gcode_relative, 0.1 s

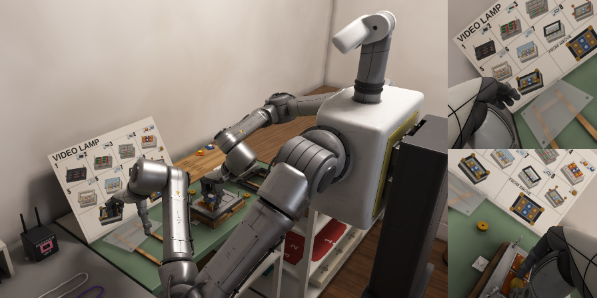R 494 58 54, 0 3 -100, 100 0 0, 7, tips 16 32 135, 18 62 135, 7 48 68, -11 47 60. L 541 350 122, 0 0 -100, -100 0 0, 104, tips 8 20 127, 25 -123 129, 7 -122 130, -12 -123 125. Base. Camera -246 914 830, 56 -70 -45, -78 -63 1

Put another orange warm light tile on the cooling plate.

T1 G91 G1 X0.0 Y0.0 Z0.0 A0.0 B0.0 C0.0 S7.2
T1 M100 (thumb) 0.0 -2.1 0.0
T1 M100 (index) -0.2 1.0 -1.0
